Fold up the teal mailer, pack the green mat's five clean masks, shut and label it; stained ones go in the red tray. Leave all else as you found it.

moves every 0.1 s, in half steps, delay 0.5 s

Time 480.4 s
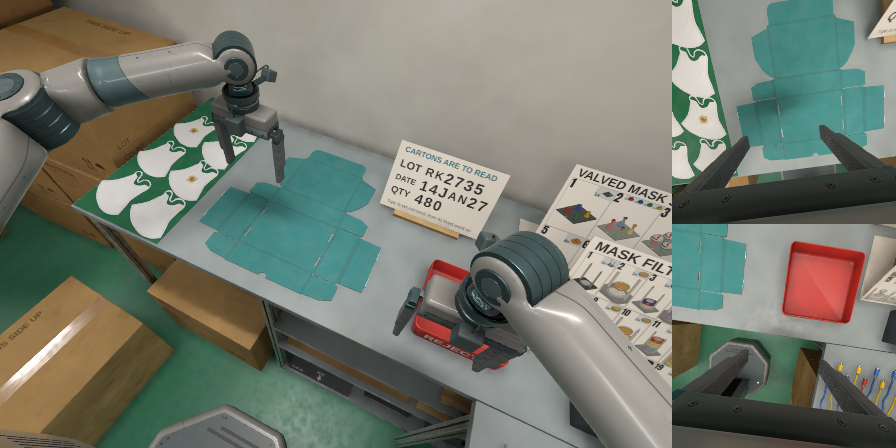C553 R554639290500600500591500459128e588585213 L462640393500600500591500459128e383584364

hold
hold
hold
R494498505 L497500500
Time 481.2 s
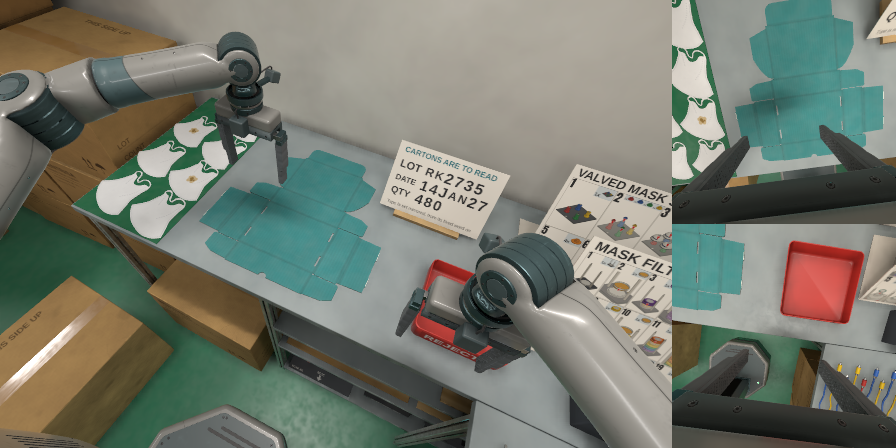C553 R554639289500600500591500459128e588585213 L463640393500600500591500459128e383584364

R441528629501500502500e470486636 L491542520504500499500
R441528629503500503492e465490633 L492542515506500498500
R441526629 L492542512
R441528629504500502493 L493542511
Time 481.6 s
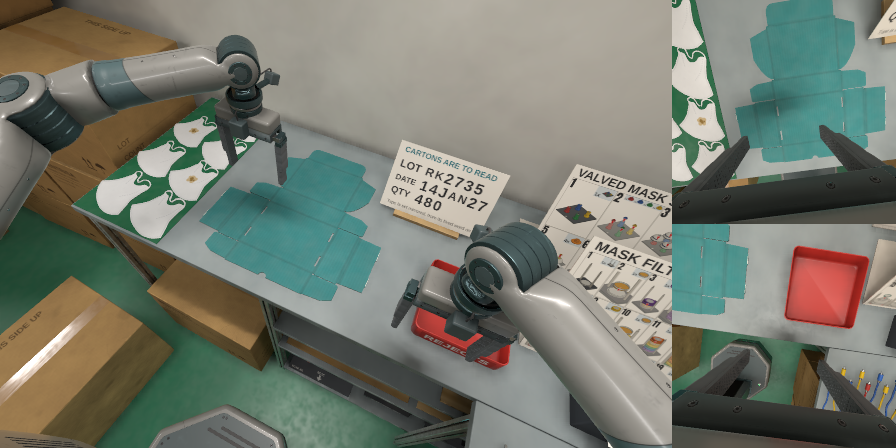C553 R551640296499600500591501459120e588584218 L462642394500600501591500459128e382585364

R441528629504500502500 L495546509503502497500
R442528631504500502492 L495548507
R442528631 L495546504
R441528629503500503493e431516620 L497546503502500499500
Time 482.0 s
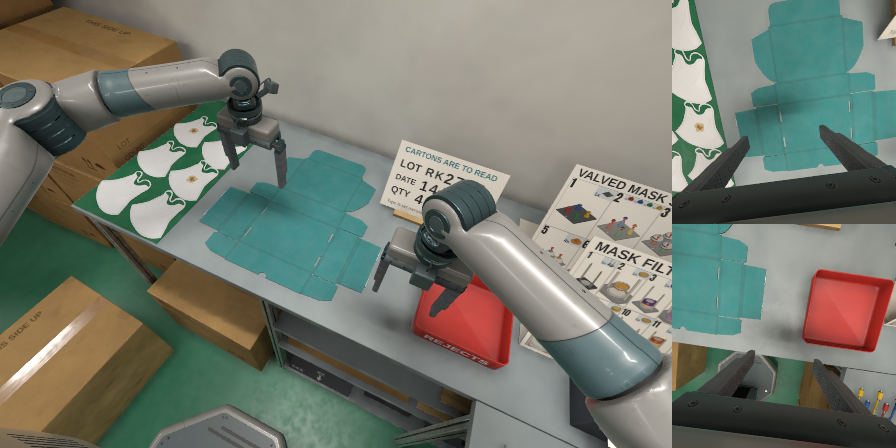C553 R542646319498600500591502459105e582581243 L461649397501600503591500459128e380590365

R441532629e424518618 L497546500
R444538627504500502492 L497546500
R450556615504500502500 L499546498
R458578597504500502495 L499546498
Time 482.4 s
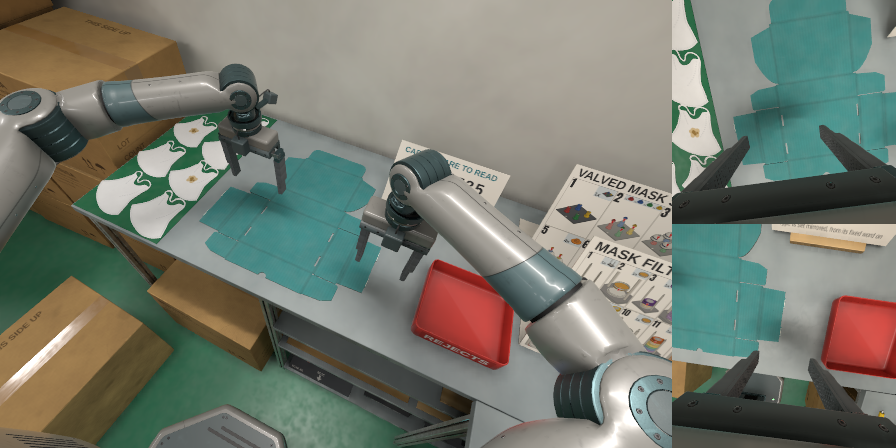C553 R534650337497600501591503459090e576582258 L461656399502600504591500458128e379593366

R471604565 L499546498e503522500
R485616536 L500542497
R495592512 L500532497
R498554501e495530509
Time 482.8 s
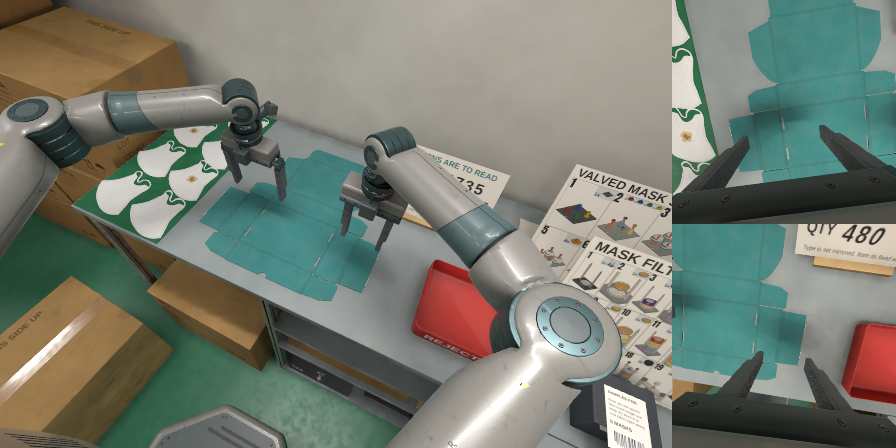C553 R525655357495600501591505459075e565585276 L460663399502600505591500458128e379597366

hold
L497498497
hold
hold
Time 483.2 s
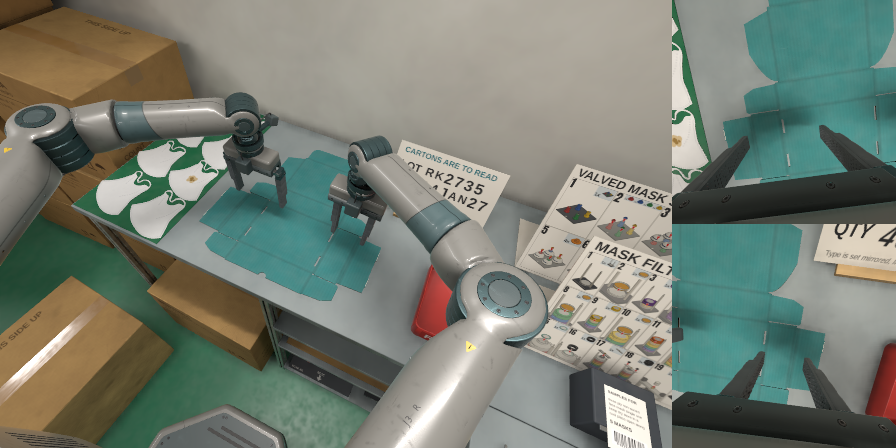C553 R520671368495600502591506459070e557594287 L460671399502600505591500458128e378601366

hold
hold
R500496497
R499494496 L499496496
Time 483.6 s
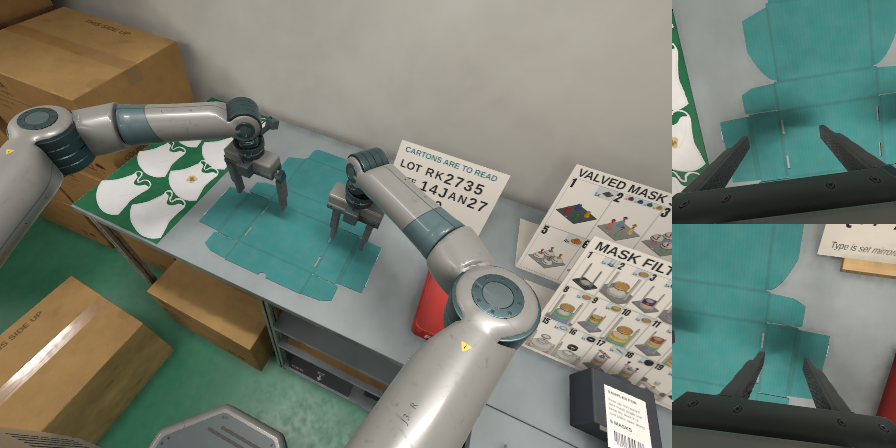C553 R520675368495600502591506459070e556597288 L460672399502600505591500458128e378602366

hold
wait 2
R499498498
hold
hold
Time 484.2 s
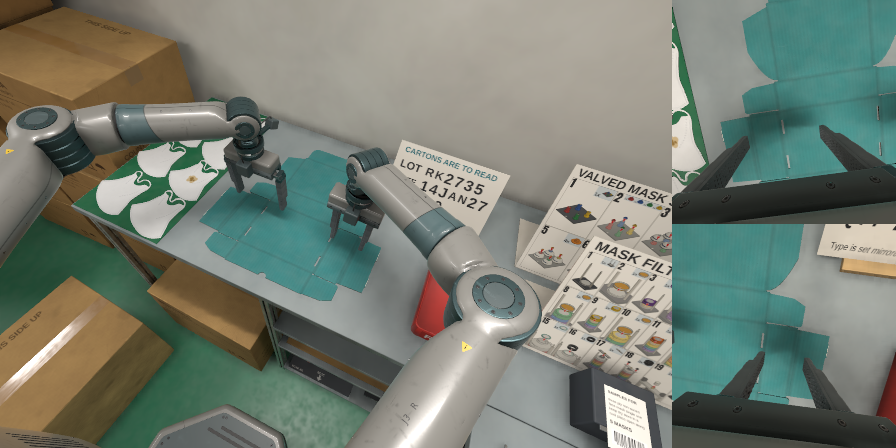C553 R520675368495600502591506459070e557597287 L460672399502600505591500458128e378602366

L499534498
L496568498
L496584498
L496576498
L499556498
L498542494
L492524481
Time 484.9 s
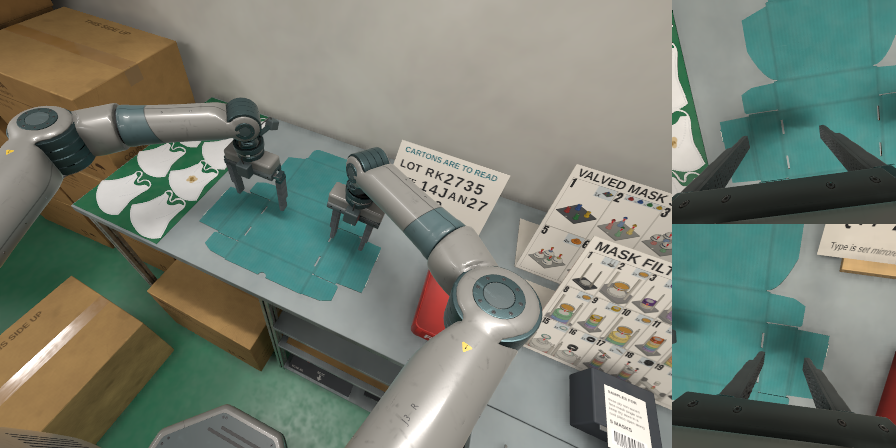C553 R520675367495600502591506459070e557597287 L460676399502600505591500458128e378604367

L485516463500502500500e482508500
L477516447498504501500e469504500
L473516439e466506500
L469516435498504501500e467506501
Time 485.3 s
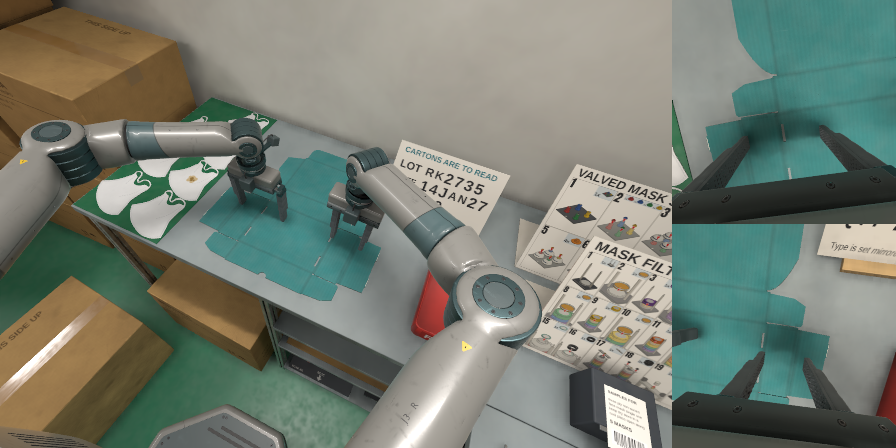C553 R520675368495600502591506459070e557597287 L460686399502600505591500458128e378609367

L469516435498504501500
L468516433496506501500
L468516433496506501500
L469516435
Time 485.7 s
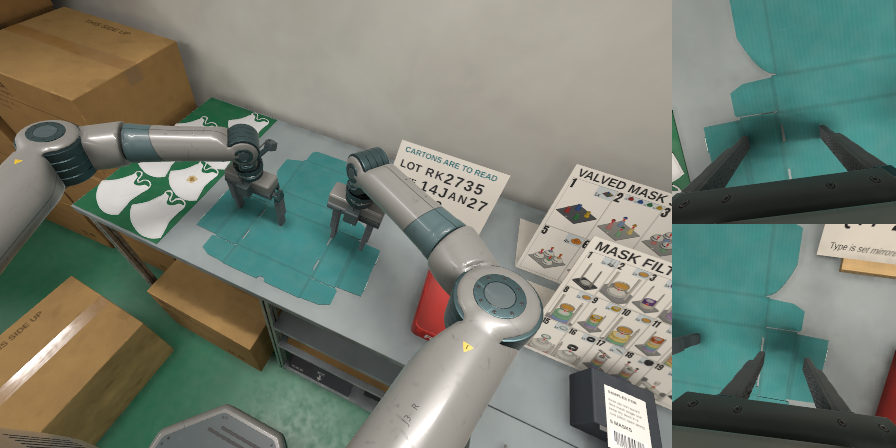C553 R520675367494600503591506459070e557596288 L458686395503600506591500458128e376609367

L470514436496504501500
L476514449
hold
hold
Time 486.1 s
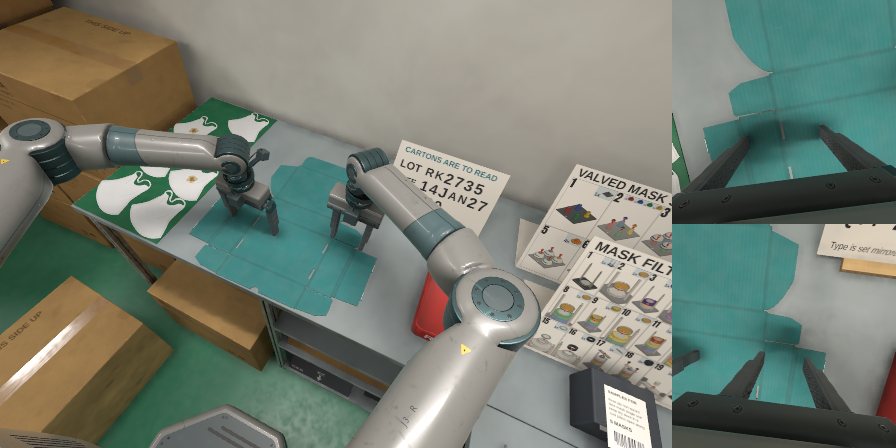C553 R520675367494600503591506459070e557598287 L455686386503600506590500456128e370609367

hold
hold
hold
R501518504500496500500 L495514494
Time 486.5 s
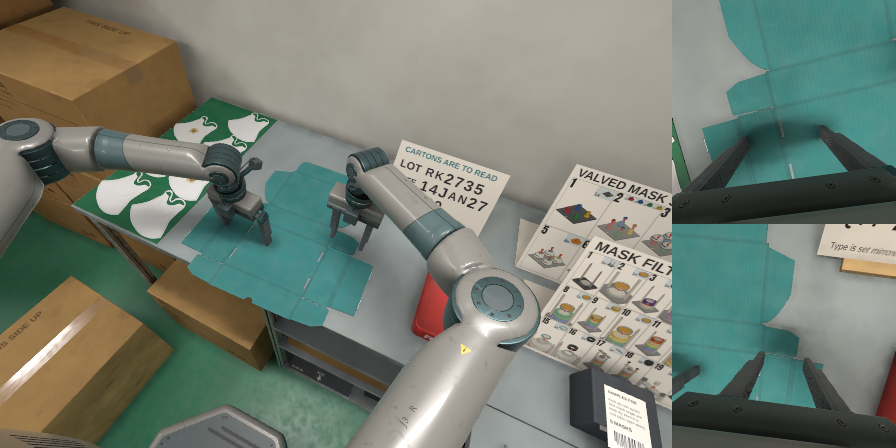C553 R520675367494600503591506459070e557598287 L451686378503600506589500454128e365609366

R502538512500494500500 L496514495
R502554512500494500500
R502556509
R500548503
R498536501
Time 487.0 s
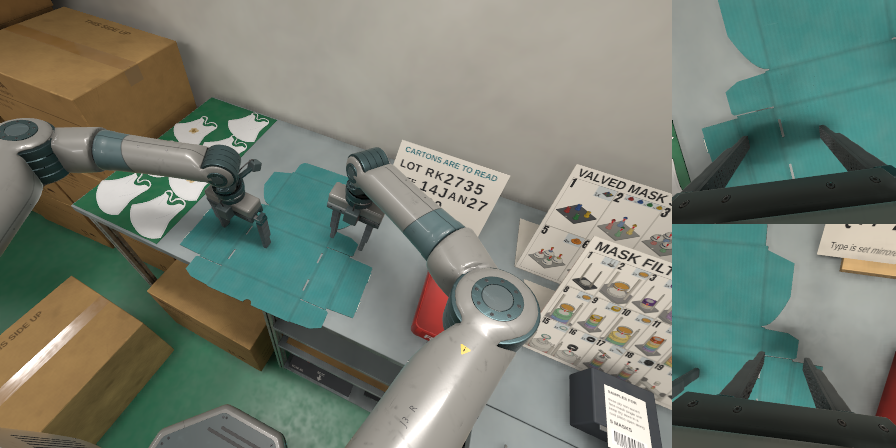C553 R520675367495600502591506459070e556598287 L451686378503600505589500454128e365609366

R490522503
R482510507
R478502508
R479498507
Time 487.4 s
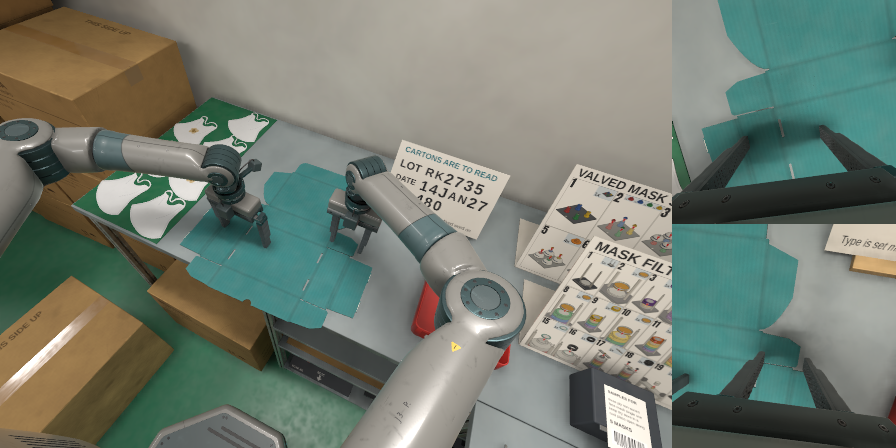C553 R520684369494600502592506462070e555603289 L451686378503600505589500454128e365609366

R487492503
R490486503 L497514497
R491486502
R494490499
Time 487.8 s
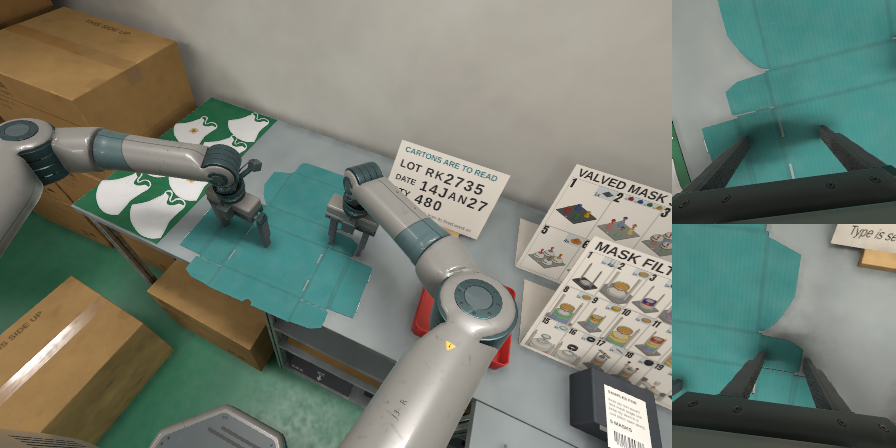C553 R519687370495600502592506461070e554605290 L451686378503600505589500454128e365609366

R502498496 L497514497500502500500
R509502492e506498495
R508506494e505502496
R505506496 L497514497
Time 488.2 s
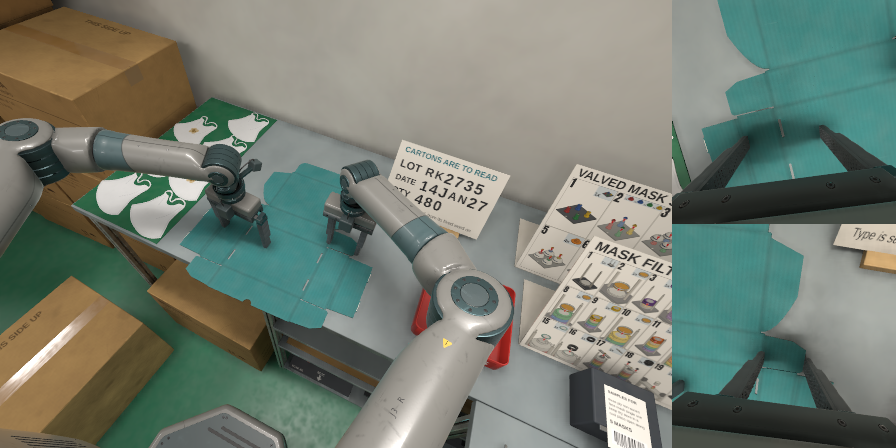C553 R518686370495600502592505461071e553605291 L451686378503600505589500454128e365609366

R491506502
R484502506
R482490507501500502500
R487478506502500506500
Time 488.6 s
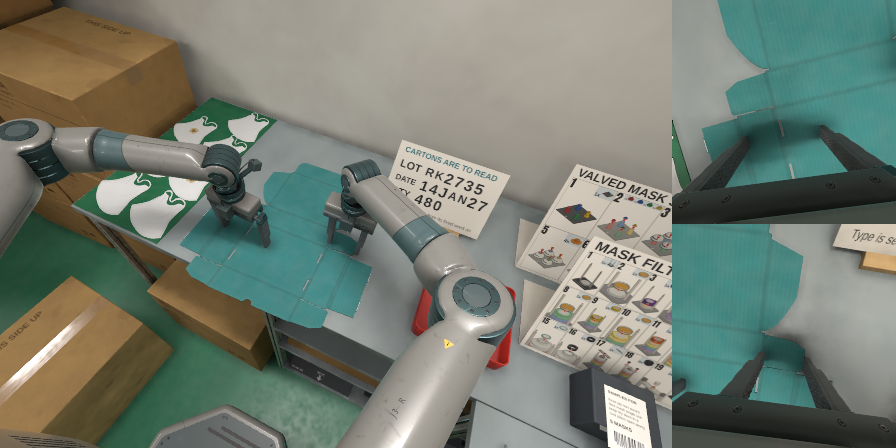C553 R519686370495600502592506462070e554604291 L451686378503600505589500454128e365609366

R484462506505500509500
R481452505506500513500
R474442509506500513500
R466438512507500515500
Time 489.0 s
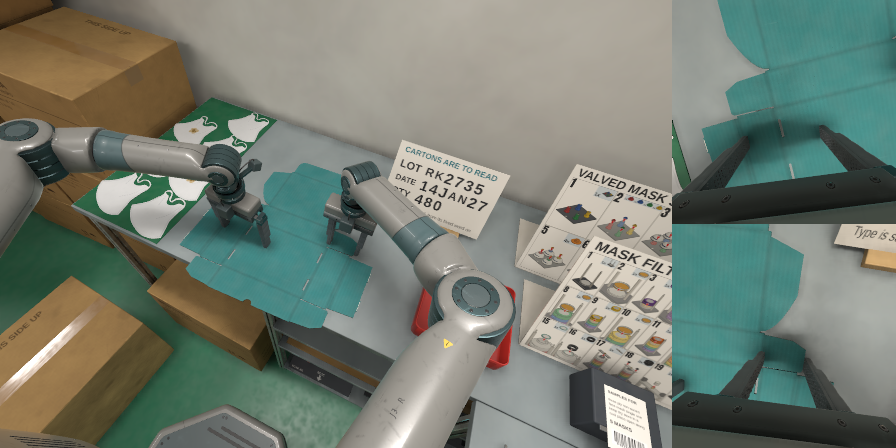C553 R518687370495600502592506461071e554605291 L451686378502600505589500454128e365609366

R454438517507498515500
R443442522507498515500e486484511
R429456527507500518500e480490517
R425468531507500518500
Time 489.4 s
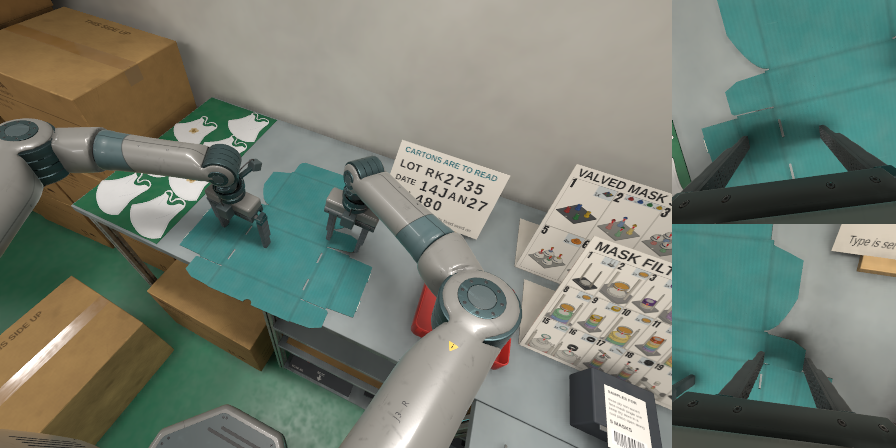C553 R517680371491599504592510461072e555602289 L451686378502600505589500454128e365609366

R426484530508500519500
R433498529508500519485
R440516524508500519500
R444530523507500518483
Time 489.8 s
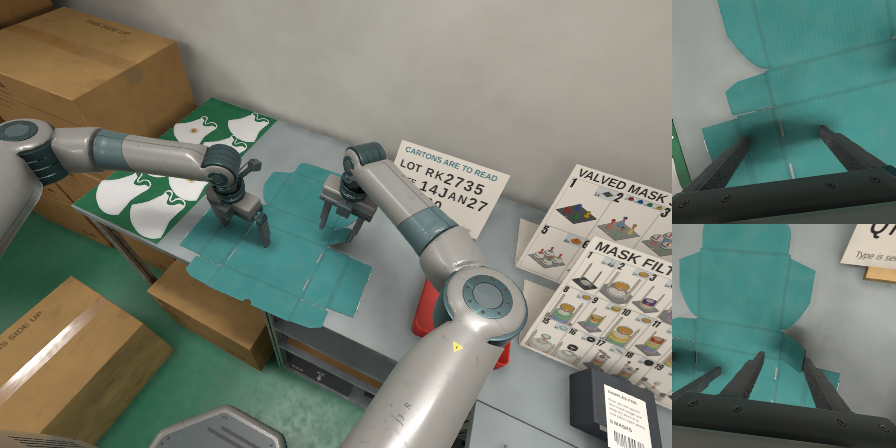C553 R511672373485599507591516462070e554600290 L451686378503600505589500454128e365609366

R451546520506500513500
R459554516504500507495
R469556513
R478548508e483524511
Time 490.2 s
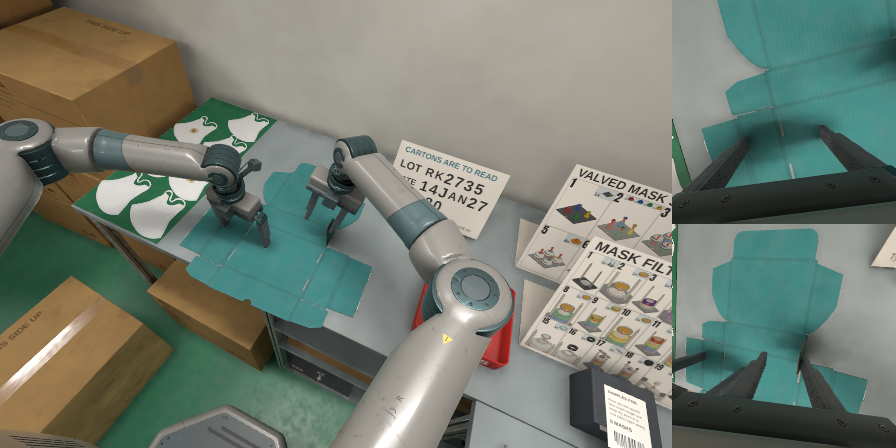C553 R500670378475596510589527463055e551600293 L451686378502600505589500454128e365609366

R491512502498500494500
R505472493496498485500
R512432477496486480500
R515418459499472477500
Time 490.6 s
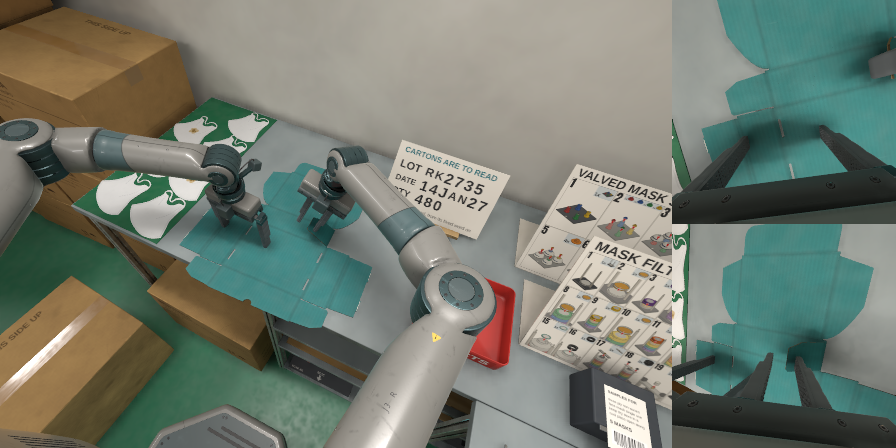C553 R493676381469594513587534464040e549607294 L451686378502600505589500454128e365609366

R511426444502460480500
R503444435503454482503
R497464430503450485500
R490480425503448485506e517474483
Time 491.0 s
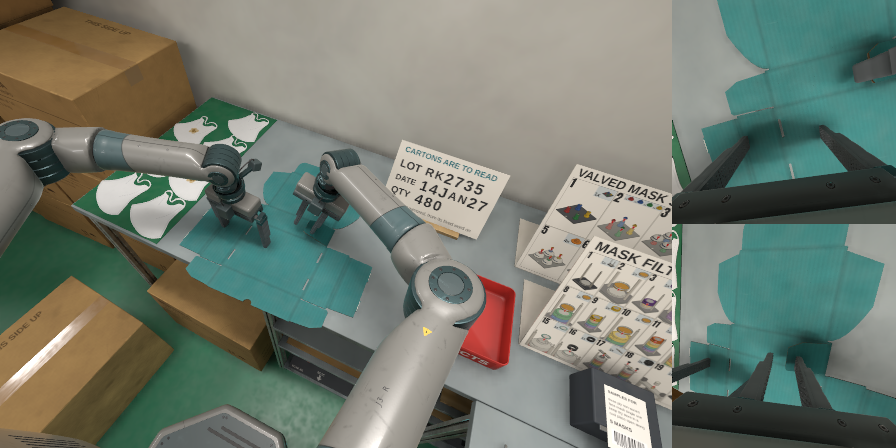C553 R492677381474596511589528465040e546605297 L451686378502600505589500454128e365609366

R484488425501448486500e516480484
R484494425503448487503e516482484
R483498423503450487500e517488483
R483498423503448487504e514490486
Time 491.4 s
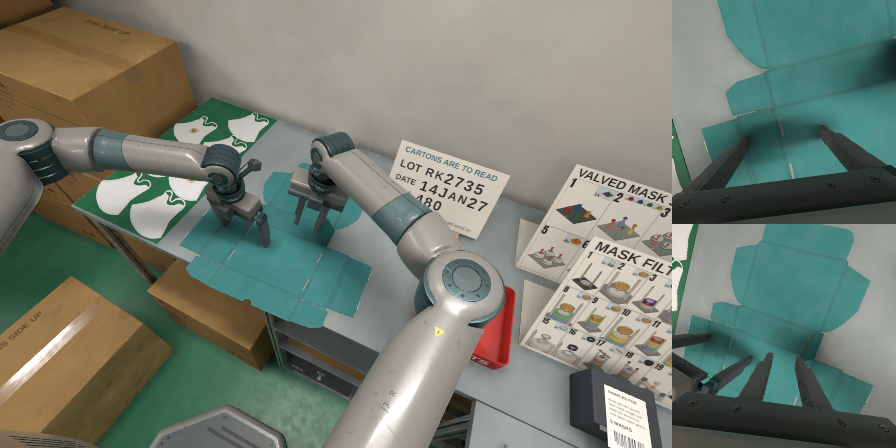C553 R493667373481598508597520483043e548598295 L451686378502600505589500454128e365609366

R482498424503448487500e513490487
R482498424503448487504e511490488
R482498424501448489500e510484487
R482498424501450489503e508484488
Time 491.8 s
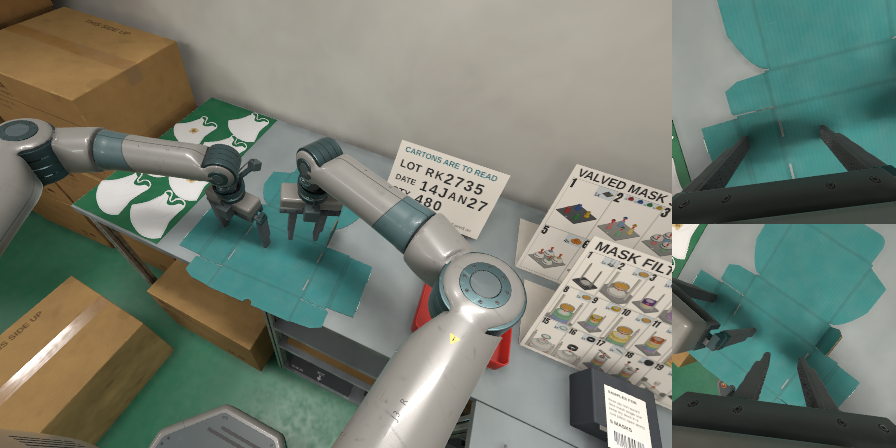C553 R491665362487599505599512511050e552594291 L451686378502600505589500454128e365609366

R483498426503450487500e508486488
R483498426503450487504
R483502429504448486500
R482506432506450485503
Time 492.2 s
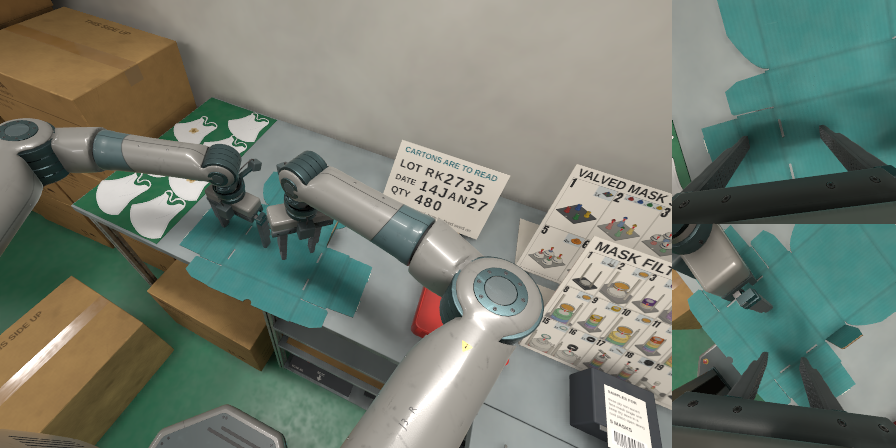C553 R488665348493600505591504542058e555592288 L451686378502600505589500454128e365609366

R482514437510452484500
R481520443514454483500
R480530454520456481500
R481538464526460478500
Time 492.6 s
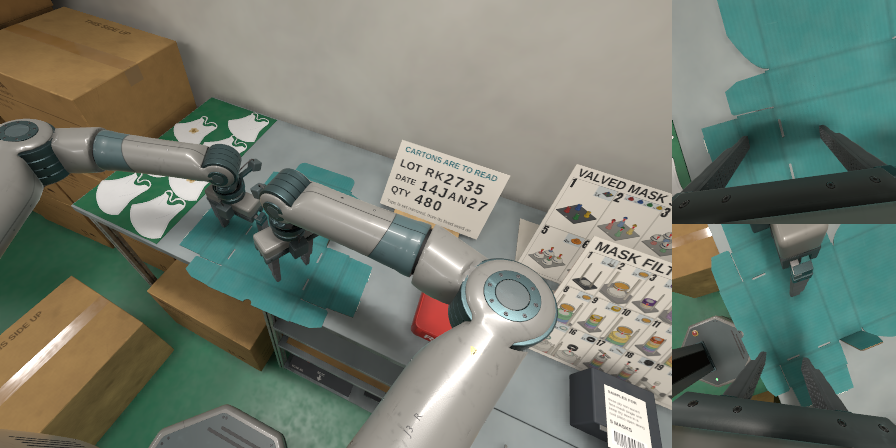C553 R485665338498600505578498562065e556589286 L451686378502600505589500454128e365609366

R481546474531464477500
R482548478531468477500
R486536486523478484500
hold
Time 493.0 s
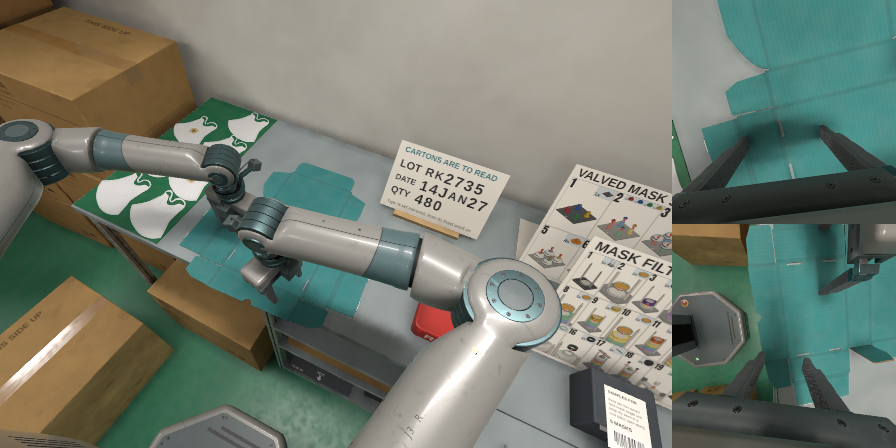C553 R482668328506599514556485581068e556588286 L451686378502600505589500454128e365609366

R495506497506494498500
R499502498
hold
hold
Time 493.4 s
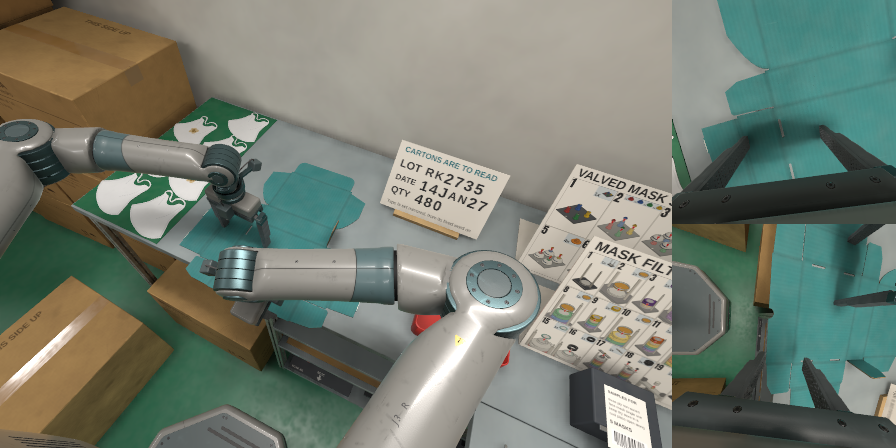C553 R480674325513595529540468586068e553590289 L451686378502600505589500454128e365609366

R501524502502498499500
R503546503506498498500
R505560506506498498500e498544510
R506556511
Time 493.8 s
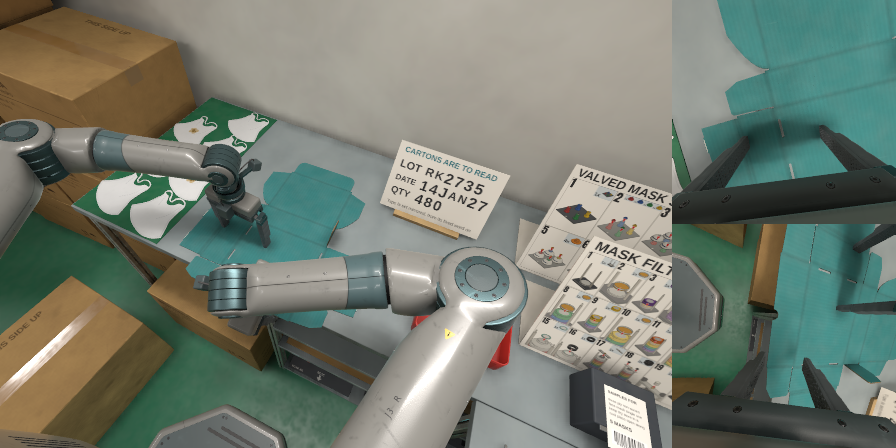C553 R479676324514593534536464586068e551591291 L451686378502600505589500454128e365609366

R508538516
R509516524
R511494522
R508476519
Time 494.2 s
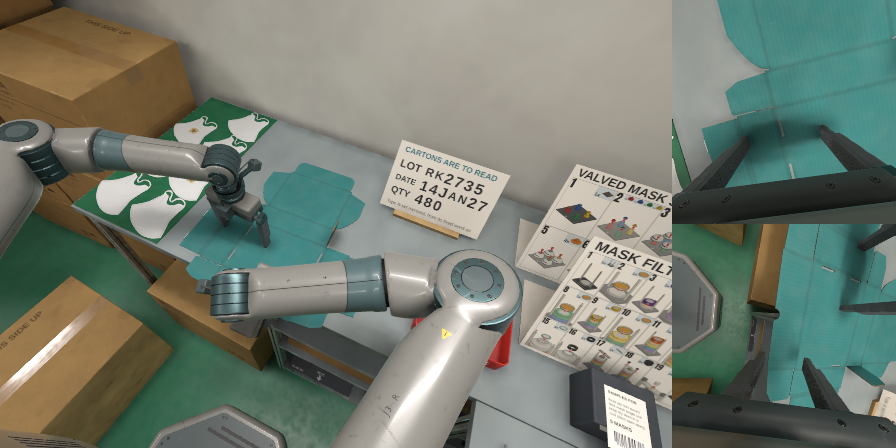C553 R479680324514593535535462586068e551593292 L451686378502600505589500454128e365609366

R507462515
R508454519
R508446525
R509444529
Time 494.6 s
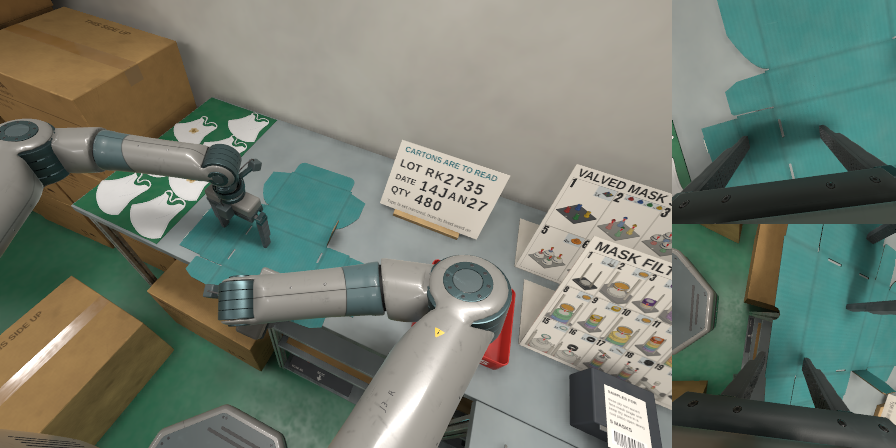C553 R481686327514592536534461585068e551598293 L451686378502600505589500454128e365609366

R509444536501500502500
R512448542500500503500
R515456547497500503500
R518464550495500504500
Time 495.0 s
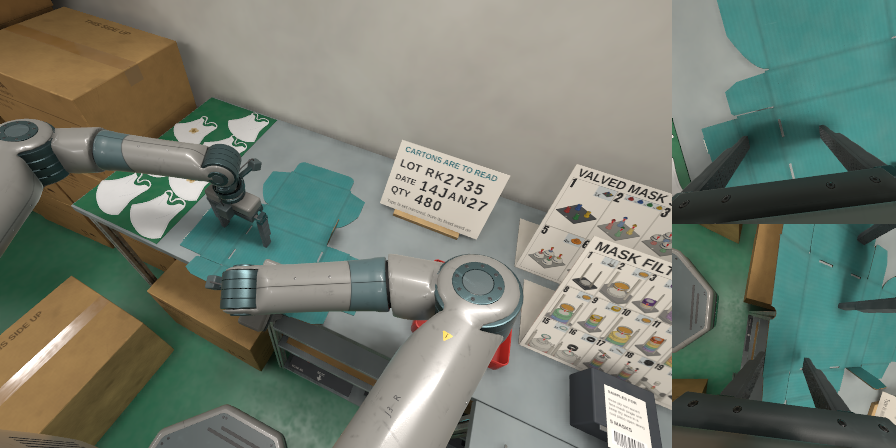C553 R482680329514593535534462586069e552594291 L451686378503600505589500455128e365609366

R520478556494502502500
R523492562495502504500e502498499
R525506565498500501500
R526520566503500500500
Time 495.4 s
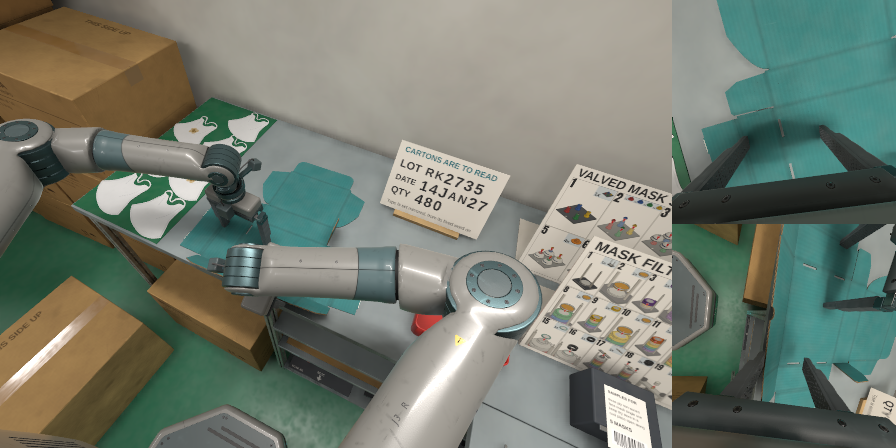C553 R484673334514593534534463587069e553590289 L451686378503600505589500455128e365609366

R526532559
R522542552
R519546542
R513542528
